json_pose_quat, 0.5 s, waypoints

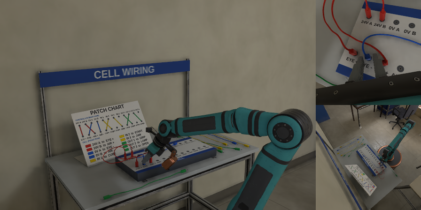R 480 121 73, 52 28 -81, 47 -88 0, 23. Camera -681 878 694, 79 -57 -24, -59 -81 -2
{"arm": {"position": [0.480, 0.121, 0.073], "rotation": [0.075, -0.922, -0.232, -0.301], "gripper": 0.023}}

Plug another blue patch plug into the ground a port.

{"arm": {"position": [0.463, 0.105, 0.120], "rotation": [0.076, -0.926, -0.252, -0.270]}}
